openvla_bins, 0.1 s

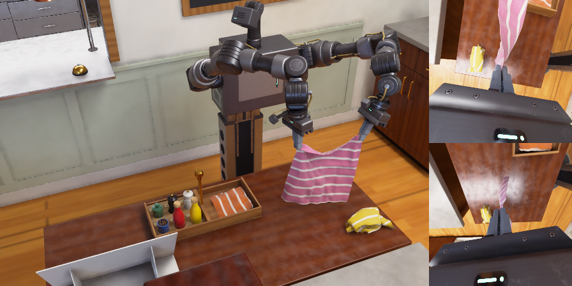R 291 6 1549, 13 81 58, -48 -46 75, 2. L 540 -23 1633, -34 85 40, -32 -50 80, 2. Base. Camera 1272, -4 -82 -57

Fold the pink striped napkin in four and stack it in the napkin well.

130 134 129 128 134 131 9 130 127 124 128 133 121 9 128 128 128
